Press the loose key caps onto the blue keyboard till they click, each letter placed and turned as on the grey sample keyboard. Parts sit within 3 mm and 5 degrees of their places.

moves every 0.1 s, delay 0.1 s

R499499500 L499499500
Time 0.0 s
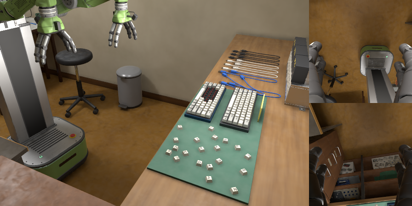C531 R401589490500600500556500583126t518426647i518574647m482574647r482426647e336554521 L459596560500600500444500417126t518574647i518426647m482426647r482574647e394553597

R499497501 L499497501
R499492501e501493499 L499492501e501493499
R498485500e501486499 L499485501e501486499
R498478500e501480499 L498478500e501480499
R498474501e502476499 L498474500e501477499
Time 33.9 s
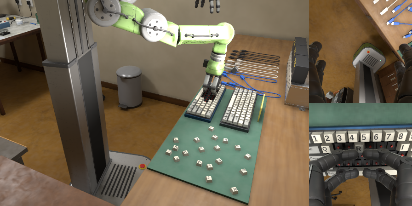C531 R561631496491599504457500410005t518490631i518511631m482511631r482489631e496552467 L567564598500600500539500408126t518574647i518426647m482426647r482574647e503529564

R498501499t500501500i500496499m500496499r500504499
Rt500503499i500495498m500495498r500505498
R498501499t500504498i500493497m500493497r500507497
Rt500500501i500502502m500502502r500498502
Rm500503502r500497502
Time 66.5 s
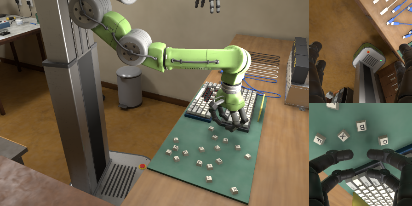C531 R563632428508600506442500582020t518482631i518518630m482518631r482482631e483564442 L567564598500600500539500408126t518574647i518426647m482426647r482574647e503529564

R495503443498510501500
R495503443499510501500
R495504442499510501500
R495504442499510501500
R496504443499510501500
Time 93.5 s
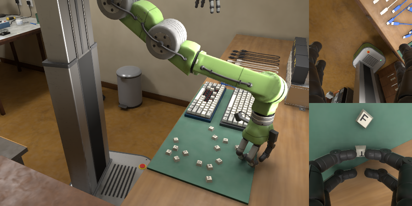C531 R577640397503600496582500558010t518488631i518514631m482513631r482487631e507552426 L567564598500600500539500408126t518574647i518426647m482426647r482574647e503529564

R498500500i500500499m500495500r500505500
Ri500500499m500495500r500505500
Rm500495500r500505500
Rt500502499i500497499m500498499r500502499
Rt500504498i500495498m500497497r500502497
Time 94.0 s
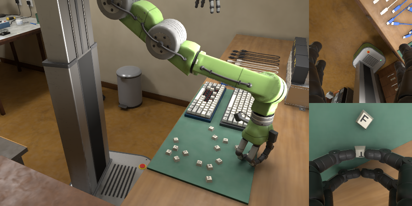C531 R577640397503600496582500558012t518486631i518513630m482507631r482493631e507553426 L567564598500600500539500408126t518574647i518426647m482426647r482574647e503529564

Rr500502497
Rt500504499i500495499m500497498r500503498
hold
Ri500495498
R499497500
R499494500
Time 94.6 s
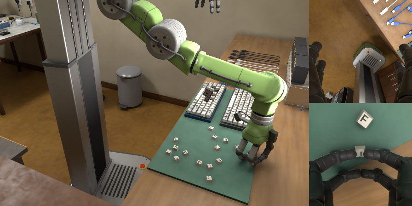C531 R577640397503600496582500557010t518487631i518513631m482506630r482493630e507553426 L567564598500600500539500408126t518574647i518426647m482426647r482574647e503529564

R499491500
R498492500
R499494500
R498497500
hold
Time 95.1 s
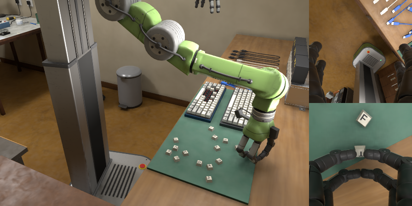C531 R577637397503600496582500557010t518487631i518513631m482506630r482493630e505553427 L567564598500600500539500408126t518574647i518426647m482426647r482574647e503529564

hold
R498494512500497500500
R497489526500494500500
R495488541500492500500
R494489551500492500500
R493490556500492500500
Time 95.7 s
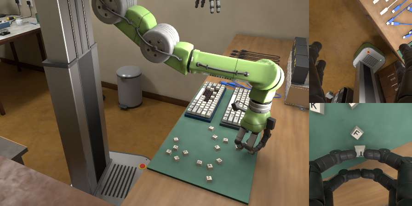C531 R576634406504600496578500563010t518487631i518513631m482506630r482493630e501558432 L567564597500600500539500408126t518574647i518426647m482426647r482574647e503529564

R494491557500492500500
R494494557500491500500
R494496556501491501500
R493498556501492501500
R493498556501492500500
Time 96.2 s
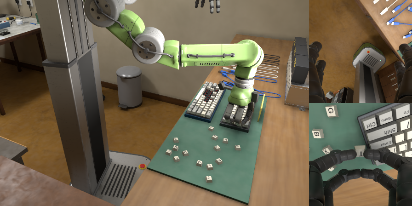C531 R573630435504600496567500574010t518487631i518513631m482506630r482493630e493564445 L567564598500600500539500408126t518574647i518426647m482426647r482574647e503529564

R493498556500492500500
R493497556501492500500
R494497555501492500500
R494498555501492500500
R494500553500492500500
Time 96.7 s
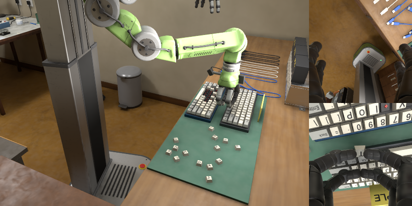C531 R570629465505600496556500583010t518487631i518513631m482506630r482493630e491565455 L567564598500600500539500408126t518574647i518426647m482426647r482574647e503529564

R494501550501492500500
R495502538501492500500
R496504526501493500500
R498508512501496500500
R499511503
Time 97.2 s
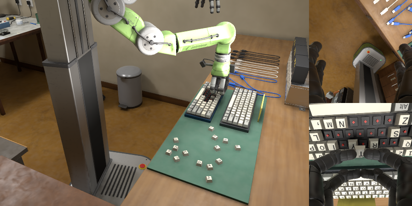C531 R568630487505600497544501590010t518487631i518513631m482506630r482493630e492563464 L567564598500600500539500408126t518574647i518426647m482426647r482574647e503529564

R499508499
hold
hold
hold
hold
hold
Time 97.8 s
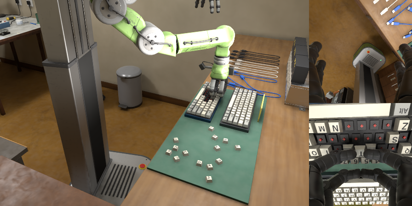C531 R568633488505600498543500590010t518487631i518513631m482506630r482494630e492564464 L567564598500600500539500408126t518574647i518426647m482426647r482574647e503529564

R498500498
hold
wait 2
R500499500500499499500t500502499i500497499m500498499r500502499
R500499500500499498500t500499500i500499500m500499500r500501500
Ri500501500m500501500r500499500
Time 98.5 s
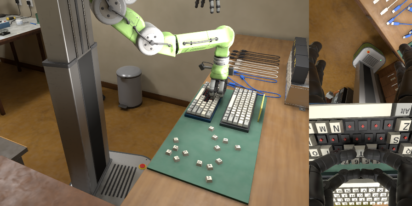C531 R568633488505600498543500590010t518487631i518513631m482506630r482493630e492564464 L567564598500600500539500408126t518574647i518426647m482426647r482574647e503529564

Rt500498500i500502500m500502500r500498500
Rt500496500i500505500m500508500r500493500
Rt500498500i500503500r500493500
Ri500501500
hold
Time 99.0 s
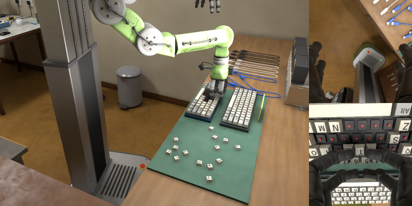C531 R568633488506600498542499591016t518484631i518516631m482512630r482488630e491564464 L567564598500600500539500408126t518574647i518426647m482426647r482574647e503529564

Rt500505500i500497500m500497501r500503501
R499496499t500507500i500495500m500495501r500504501
R499493499499500499500i500495499m500495500r500504500
R500493499498500496500t500501499m500498499r500502499
R500495498497500494500t500503498i500494497m500495497r500505497
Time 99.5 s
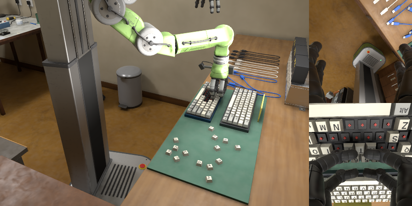C531 R568632488507600497542500591006t518490631i518512631m482511631r482489631e491564464 L567564598500600500539500408126t518574647i518426647m482426647r482574647e503529564

R499498498497500495500t500500499i500499499m500498499r500501499
R499500499t500502499i500497499m500496499r500504499
R499502499t500499501i500501502m500502502r500499502
Rt500500501m500502501
R499501499
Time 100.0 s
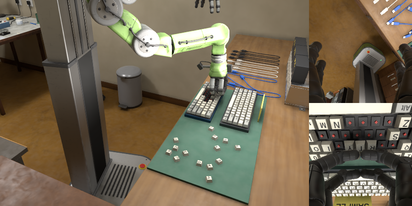C531 R569631488513599494542500591001t518491630i518508629m482507630r482492629e488566464 L567564598500600500539500408126t518574647i518426647m482426647r482574647e503529564

R499501500
hold
hold
hold
R498499499
R498501499501500500500
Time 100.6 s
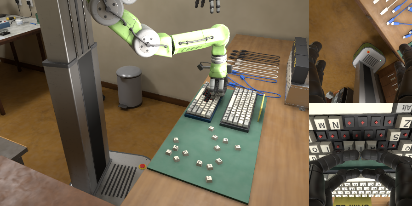C531 R569632488513599494542500591002t518491631i518509631m482509630r482491631e488566464 L567564598500600500539500408126t518574647i518426647m482426647r482574647e503529564

R498507499
R499513499
R499510499
R498506498t500499502
R498498498i500502502
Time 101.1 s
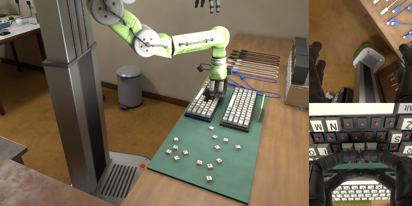C531 R569634488513599495542499591000t518492629i518508629m482509630r482491631e489566464 L567564598500600500539500408126t518574647i518426647m482426647r482574647e503529564

R498490498t500498503
R498489499i500502502
Rt500499500i500500501
Rt500500499i500499500
R499498500i500499499
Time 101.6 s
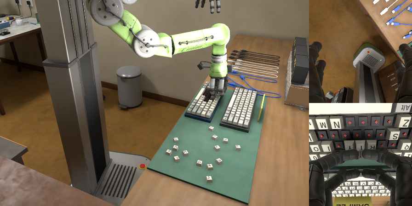C531 R568631488513599495542500591004t518490631i518510631m482509630r482491631e488566464 L567564598500600500539500408126t518574647i518426647m482426647r482574647e503529564

R499498498t500498500i500502499m500503500r500497500
R498497488500495501500t500492500i500508500m500508500r500491500
R496496475500489501500m500508500
R494496459501486501500
R491498448501485501500i500503500
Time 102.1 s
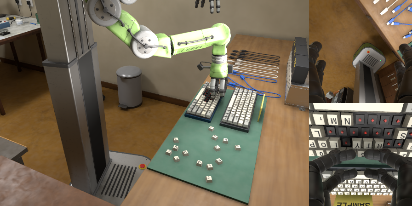C531 R568630483512599495535500594014t518484631i518515631m482515630r482485631e486567461 L567564598500600500539500408126t518574647i518426647m482426647r482574647e503529564

R490499443500485501500
R490501443499486501500
R490502444499486502500
R491503444500486502500
R491504444500486502500
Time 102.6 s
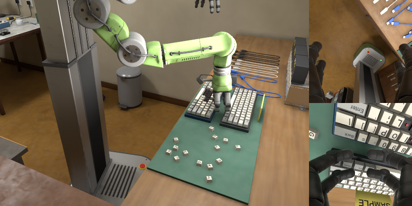C531 R563630455511599500510499600019t518482631i518518631m482518631r482482631e479569451 L567564598500600500539500408126t518574647i518426647m482426647r482574647e503529564

R490504443499486501500
R490504443499485501500
R489505444499485501500
R489506444499486501500
R489507444498486501500
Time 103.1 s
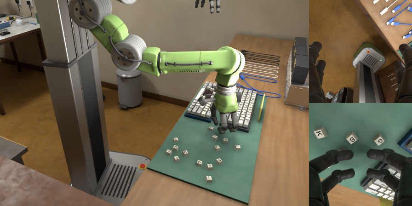C531 R559633426508600503483499599019t518482631i518518631m482518631r482482631e478569442 L567564598500600500539500408126t518574647i518426647m482426647r482574647e503529564

R489507445498486502500
R491507450499486501500
R493508462499485501500
R494508475499486501500
R496504488498492501500
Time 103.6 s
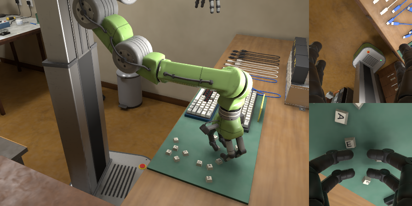C531 R554637400506600504459499591019t518482631i518518631m482518631r482482631e482566433 L567564598500600500539500408126t518574647i518426647m482426647r482574647e503529564

R498500497499497500500
hold
hold
R499500500
hold
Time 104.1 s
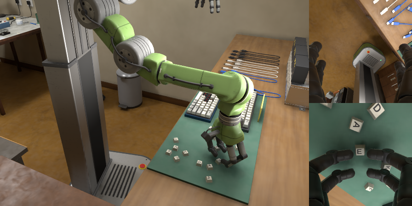C531 R553638397505600503452500587019t518482631i518518631m482518631r482482631e483566431 L567564598500600500539500408126t518574647i518426647m482426647r482574647e503529564

R499502499t500506500i500495500m500495500r500505500
R499505500
R499505500t500506500i500495500m500495500r500505500
Rt500504500i500495500m500495500r500505500
R499500500t500498500i500499500m500495500r500505500
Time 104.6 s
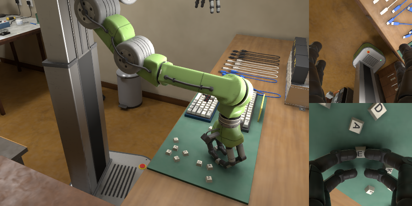C531 R553640397504600503452500587010t518488631i518514631m482513631r482487631e483566431 L567564598500600500539500408126t518574647i518426647m482426647r482574647e503529564

Rm500495500r500505500
Rm500495500r500505500
Rm500495500r500505500
Rt500502499i500496498m500498498r500502498
Rt500504498i500495497m500498497r500503497
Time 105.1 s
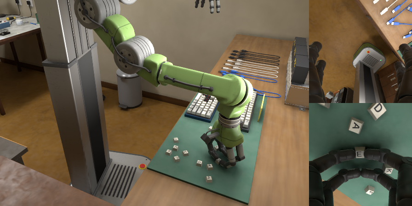C531 R553640397504600503452499588011t518486631i518513631m482507631r482493631e483566431 L567564598500600500539500408126t518574647i518426647m482426647r482574647e503529564

hold
Rt500504499i500495498m500497499r500503498
Rm500497499
hold
R499498500
R499496500
R499493500
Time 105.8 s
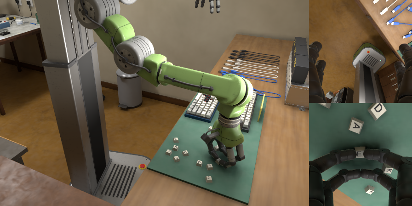C531 R553639397505600503452500588010t518487631i518512631m482506630r482494630e483566431 L567564598500600500539500408126t518574647i518426647m482426647r482574647e503529564

R499492500
R499493500
hold
hold
hold
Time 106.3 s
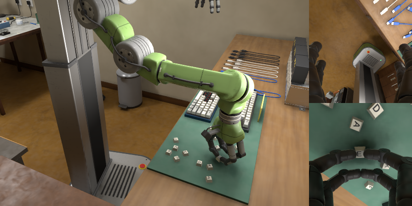C531 R553637397505600503452500588010t518487631i518512631m482506630r482494630e483566431 L567564598500600500539500408126t518574647i518426647m482426647r482574647e503529564

R500494509500492500500
R501490518500484500500
R502491529500480500500
R502495535500480500500
R503496538500480500500
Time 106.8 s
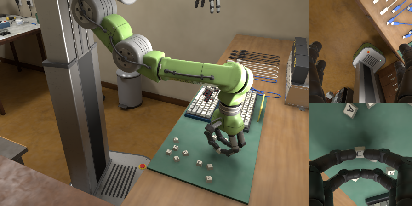C531 R554634406504600504434500575010t518487631i518512631m482506630r482494630e482566434 L567564598500600500539500408126t518574647i518426647m482426647r482574647e503529564

R504496538500480500500
R504496538501480500500
R503496537501480500500
R502497537501480500500
R503496536501480500500
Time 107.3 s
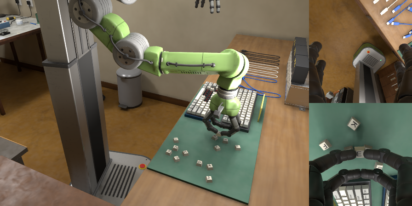C531 R556632426502600505411500546010t518487631i518512631m482506630r482494630e480567441 L567564598500600500539500408126t518574647i518426647m482426647r482574647e503529564

R503496536501480500500
R502496537501480500500
R502497536501480500500
R503497536501480499500
R503497536501479499500
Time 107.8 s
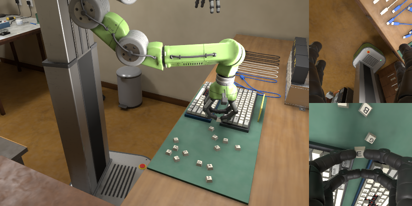C531 R558631445500600506401499512010t518487631i518512631m482506630r482494630e481566446 L567564598500600500539500408126t518574647i518426647m482426647r482574647e503529564

R502497535500480500500
R502497535500480500500
R503497534501480500500
R503498534501480500500
R502498534501480500500
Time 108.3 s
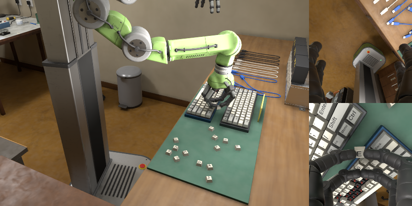C531 R560629463498600505403500475010t518487631i518512631m482506630r482494630e484565452 L567564598500600500539500408126t518574647i518426647m482426647r482574647e503529564

R502498534501480500500
R503498534501480500500
R503499534501480500500
R503499533501480500500
R503499533501480500500
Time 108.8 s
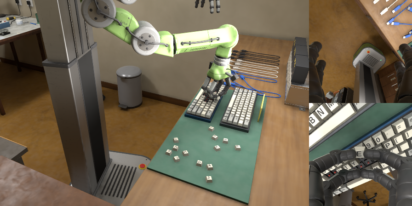C531 R562629482496600505419499442010t518487631i518512631m482506630r482494630e489562459 L567564598500600500539500408126t518574647i518426647m482426647r482574647e503529564

R503499533500480499500
R503500531500480499500
R502501529501480500500
R502501522501480500500
R500503513501481500500
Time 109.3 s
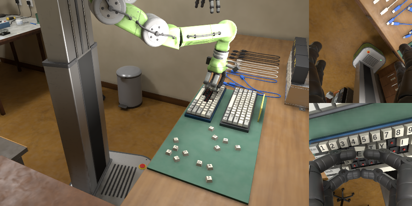C531 R564630498494600503445499417010t518487631i518512631m482506630r482494630e496557467 L567564598500600500539500408126t518574647i518426647m482426647r482574647e503529564

R500508505501488499500
R499511501
R499507499
R499502499
hold
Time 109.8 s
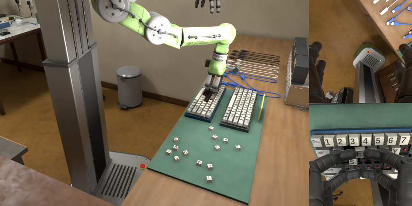C531 R564633500494600503457500410010t518487631i518512631m482506630r482494630e498556469 L567564598500600500539500408126t518574647i518426647m482426647r482574647e503529564

Rt500504497i500495498e504492502
hold
hold
R498499499499500501500t500503498i500496498m500498499
R497500499t500501500i500498500m500499500r500501500
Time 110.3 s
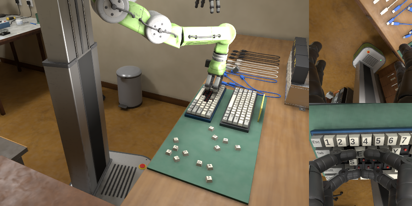C531 R564634501494600503457500410010t518487631i518513631m482506630r482494630e498556469 L567564598500600500539500408126t518574647i518426647m482426647r482574647e503529564

R498500499499500501500t500499500i500501500m500501500r500499500
Rt500498500
R499499499t500497500i500503500m500502500r500498500
Rt500497500i500504499m500507500r500493500
Ri500502499
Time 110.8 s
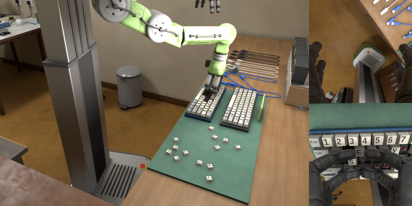C531 R564634500492600501457498410013t518485631i518514631m482508630r482492630e499555470 L567564598500600500539500408126t518574647i518426647m482426647r482574647e503529564

Rt500499500m500506501
Rt500505500i500497500m500498501r500503501
R498496499t500507500i500495500m500496501
R498493499
R497493500502500503500t500500499i500499500m500499500r500501500
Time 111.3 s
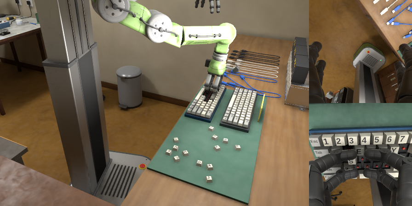C531 R564633500492600501457498410008t518489631i518513631m482511631r482490631e498555470 L567564598500600500539500408126t518574647i518426647m482426647r482574647e503529564

R496495501505500505500t500501499i500497499m500496498r500504498
R497497501504500504500t500501500i500498500m500499500r500500499
Rt500501500i500497499m500497499r500503499
R498501499t500503499i500495498m500495498r500505498
Rt500500501i500500501m500501501r500499501
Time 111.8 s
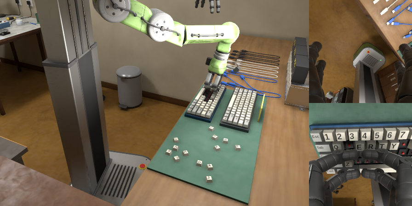C531 R563631501487599506457500410003t518491630i518509630m482508630r482492630e500554469 L567564598500600500539500408126t518574647i518426647m482426647r482574647e503529564

R499501499t500500501m500502501
Rt500499501
R499500499i500501500
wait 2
R499499500
R500500500500499500500
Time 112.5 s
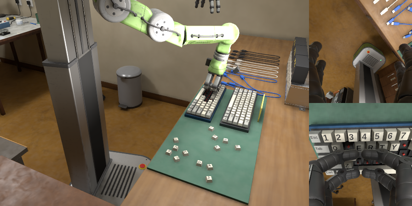C531 R563632501487599506457500410003t518491631i518509630m482509631r482491631e500554469 L567564598500600500539500408126t518574647i518426647m482426647r482574647e503529564

R500507500
R499512499
R498510499
R497506498i500500502
R497497498
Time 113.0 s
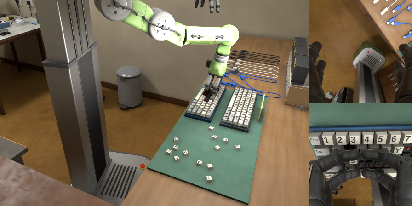C531 R563634501488599505458500409002t518492629i518510629m482509631r482491631e501553470 L567564598500600500539500408126t518574647i518426647m482426647r482574647e503529564

R498489498t500498503i500500503e499496498
R499489499e500495499
R499493499501500500500t500499500i500499500
Rt500500499i500500499
hold
